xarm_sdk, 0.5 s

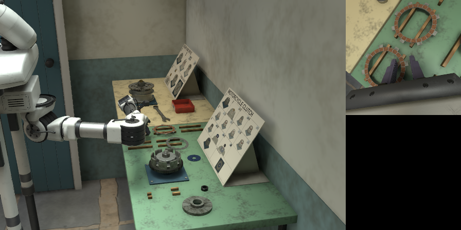R 670 322 27, 39 40 -83, 71 -71 -1, 31. Base. Camera 483 -1480 848, 17 91 -38, 98 -18 -1
arm.set_servo_cartesian([670.1, 322.4, 27.4, -179.5, -34.0, 44.9])
arm.set_gripper_position(236)
base.move(0.0, 0.0, 0.0)

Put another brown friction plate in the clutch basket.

arm.set_servo_cartesian([670.6, 321.8, 25.4, -179.6, -33.9, 44.9])
arm.set_gripper_position(3)
base.move(0.1, 0.2, 0.0)
